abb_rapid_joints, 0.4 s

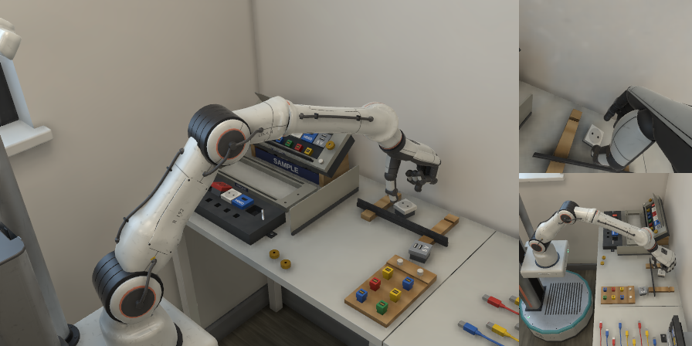R joints 14 36 73 -10 39 -10, 820 -165 78, 0 0 -100, 97 -24 0, 40, tips 21 24 176, 21 109 178, 9 61 106, -14 57 94, -31 55 85. Torso joints 385. Base. Camera -303 -835 929, 57 64 -52, 71 -70 -8
MoveAbsJ [13.9,36.4,72.7,-10.1,39.3,-10.1], vmax, fine, tool0;
g_MoveTo 40.1;
Set_thumb [21.5,23.7,176.4];
Set_index [21.4,108.8,177.8];
Set_middle [8.6,61.3,105.6];
Set_ring [-13.9,57.3,94.0];
Set_little [-30.5,55.3,84.8];
Set_torso [385.4];
Set_base [0.0,0.0,0.0];

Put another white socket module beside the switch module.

MoveAbsJ [13.7,36.7,72.7,-10.8,38.9,-8.8], vmax, fine, tool0;
g_MoveTo 39.9;
Set_thumb [21.9,23.6,176.5];
Set_index [21.4,108.7,177.7];
Set_middle [8.5,61.4,104.9];
Set_ring [-14.0,57.5,93.2];
Set_little [-30.3,55.3,84.9];
Set_base [0.3,0.0,0.0];
